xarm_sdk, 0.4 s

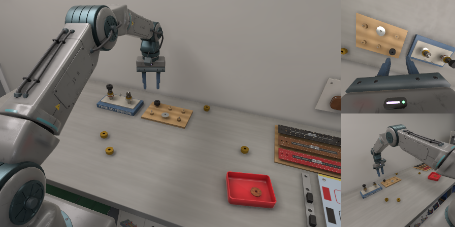R 743 33 934, -1 -1 -100, -38 93 0, 42. Base. Camera -73 -326 1435, 77 26 -58, 33 -94 3
arm.set_servo_cartesian([743.1, 32.9, 934.3, -179.8, -0.6, -157.8])
arm.set_gripper_position(325)
base.move(0.0, 0.0, 0.0)

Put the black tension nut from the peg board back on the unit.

arm.set_servo_cartesian([750.9, 10.3, 893.9, -179.7, -0.5, -157.8])
